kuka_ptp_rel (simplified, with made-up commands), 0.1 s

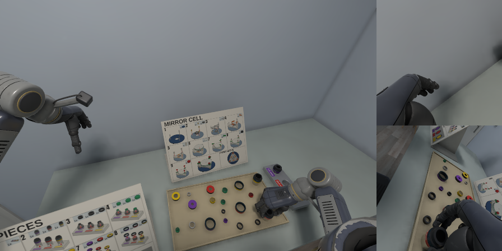R joints 100 34 -70 84 69 -102 -97, 318 -393 49, 0 0 -100, 30 95 0, 33, tips 15 22 125, 24 70 126, 7 71 125, -10 41 66, -21 39 60. L joints 39 77 -52 92 51 -98 34, 568 210 364, 0 0 -100, -100 0 0, 96, tips 15 12 123, 21 -106 124, 4 -106 125, -13 -107 122, -28 -104 102. Torso joints 684. Base. Camera 117 -21 717, 76 -19 -63, -24 -97 0

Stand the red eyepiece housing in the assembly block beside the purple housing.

R: GRIP(17.1)
R: SET_thumb({thumb_x 0.0, thumb_y -1.5, thumb_z -0.8})
R: SET_index({index_x -0.8, index_y 2.8, index_z -0.8})
R: SET_middle({middle_x 0.0, middle_y 2.5, middle_z 0.1})
